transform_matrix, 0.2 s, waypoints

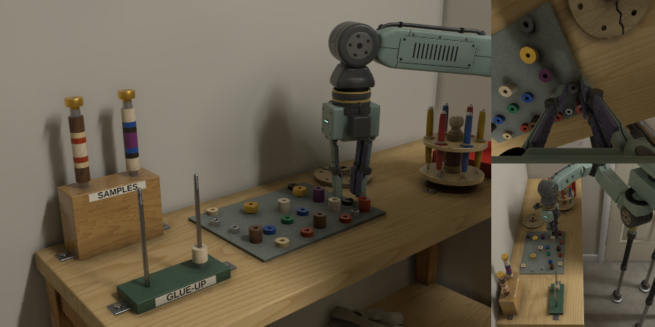R 577 -188 37, 0 0 -100, -77 -64 0, 25. Camera 314 702 374, 44 -85 -30, -89 -45 -2
matrix: 0.644 -0.765 0.002 0.577 -0.765 -0.644 0.001 -0.188 0.001 -0.002 -1.000 0.037; gripper: 0.025

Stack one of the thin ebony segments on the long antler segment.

matrix: 0.644 -0.765 0.002 0.576 -0.765 -0.644 0.000 -0.188 0.001 -0.001 -1.000 0.027
